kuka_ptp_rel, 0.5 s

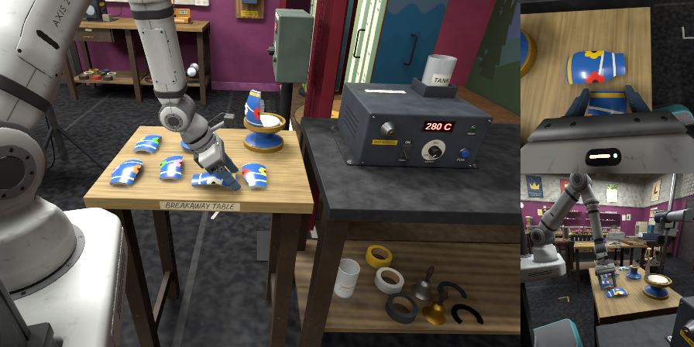R joints 41 38 131 -112 29 167, 342 -378 18, -4 -57 -82, -99 14 -5, 66. Torso joints 544. Camera -360 -228 465, 82 -26 -52, -28 -96 4

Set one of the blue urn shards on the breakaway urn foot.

PTP_REL {A1 -0.02, A2 0.05, A3 -0.03, A4 0.11, A5 0.04, A6 -0.14}
GRIP(61.3)
